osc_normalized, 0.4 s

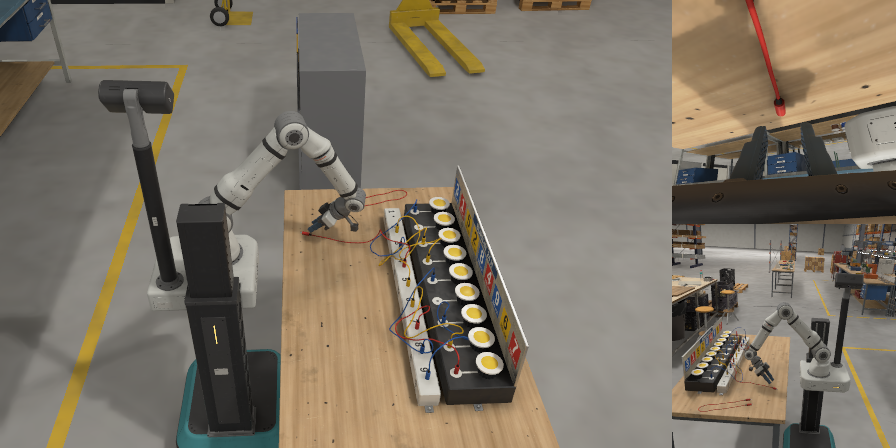R 209 -334 56, 27 65 -71, -92 38 0, 33. Base. Camera -1602 -300 1480, 79 -5 -62, -5 -100 1

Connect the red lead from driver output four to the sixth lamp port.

[0.029, 0.041, -0.083, 0.000, 0.000, 0.000, 0.41, 0.000, 0.000, 0.000]
